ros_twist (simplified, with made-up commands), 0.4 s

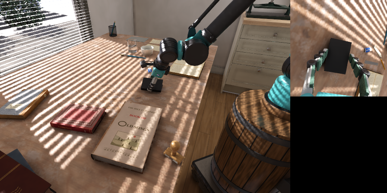R 574 495 794, 52 6 -85, 75 -51 43, 72. Camera -128 788 1240, 77 -28 -58, -35 -94 -1

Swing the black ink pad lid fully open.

twist: {linear: {x: 0.001, y: -0.001, z: -0.001}, angular: {x: -0.01, y: 0.00, z: 0.00}}
gripper: {position: 0.082}
